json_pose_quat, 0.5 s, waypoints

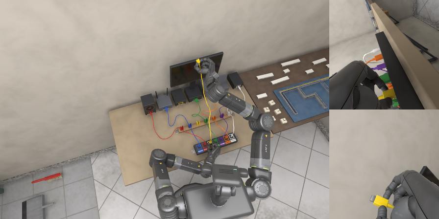R 688 -80 555, 80 59 -12, 60 -80 2, 5, tips 18 32 107, 18 60 108, 7 45 63, -10 43 56, -22 42 51. L 390 -139 51, 94 5 -34, -8 99 -7, 2, tips 14 -35 123, 16 -60 125, 6 -45 63, -10 -43 56, -22 -41 51. Base. Camera -51 219 1461, 48 -7 -88, -20 -98 -4
{"right": {"position": [0.688, -0.080, 0.555], "rotation": [0.203, -0.708, -0.239, -0.633], "gripper": 0.005, "thumb": [0.018, 0.032, 0.107], "index": [0.018, 0.060, 0.108], "middle": [0.007, 0.045, 0.063], "ring": [-0.010, 0.043, 0.056], "little": [-0.022, 0.042, 0.051]}, "left": {"position": [0.390, -0.139, 0.051], "rotation": [0.573, -0.051, 0.818, -0.005], "gripper": 0.002, "thumb": [0.014, -0.035, 0.123], "index": [0.016, -0.060, 0.125], "middle": [0.006, -0.045, 0.063], "ring": [-0.010, -0.043, 0.056], "little": [-0.022, -0.041, 0.051]}, "base": [0.000, 0.000, 0.000]}

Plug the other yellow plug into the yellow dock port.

{"right": {"position": [0.688, -0.082, 0.554], "gripper": 0.000, "thumb": [0.018, 0.037, 0.104], "index": [0.019, 0.052, 0.104]}, "left": {"position": [0.390, -0.139, 0.057], "rotation": [0.571, -0.049, 0.819, -0.005], "gripper": 0.005, "thumb": [0.014, -0.034, 0.123], "index": [0.016, -0.062, 0.126], "ring": [-0.010, -0.043, 0.055]}, "base": [0.000, 0.001, -0.001]}
